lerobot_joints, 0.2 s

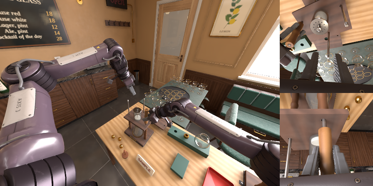R joints 85 -1 -94 63 -43 16 68, 534 239 270, -1 70 -71, -100 -1 0, 23. L joints 136 60 -120 90 -80 24 85, 552 348 439, 28 -20 -94, 57 82 -1, 28. Torso joints 773. Base. Head 30 33. Camera 134 48 764, 72 42 -55, 51 -86 0
{"right_j1.pos": 84.8, "right_j2.pos": -0.7, "right_j3.pos": -93.5, "right_j4.pos": 63.0, "right_j5.pos": -43.4, "right_j6.pos": 16.1, "right_j7.pos": 68.1, "right_grip.pos": 21, "left_j1.pos": 135.6, "left_j2.pos": 60.2, "left_j3.pos": -120.3, "left_j4.pos": 89.6, "left_j5.pos": -79.6, "left_j6.pos": 24.0, "left_j7.pos": 85.1, "left_grip.pos": 25, "t1.pos": 773.1, "forward.pos": 0.0, "left.pos": 0.0, "turn_left.pos": 0.0, "pan.pos": 30.4, "tilt.pos": 32.9}

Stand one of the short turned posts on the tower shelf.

{"right_j1.pos": 83.3, "right_j2.pos": -1.0, "right_j3.pos": -94.2, "right_j4.pos": 62.1, "right_j5.pos": -42.4, "right_j6.pos": 15.7, "right_j7.pos": 67.0, "right_grip.pos": 0, "left_j1.pos": 135.6, "left_j2.pos": 60.2, "left_j3.pos": -120.3, "left_j4.pos": 89.6, "left_j5.pos": -79.6, "left_j6.pos": 24.0, "left_j7.pos": 85.1, "left_grip.pos": 25, "t1.pos": 773.1, "forward.pos": 0.0, "left.pos": 0.1, "turn_left.pos": 0.0, "pan.pos": 30.4, "tilt.pos": 33.0}
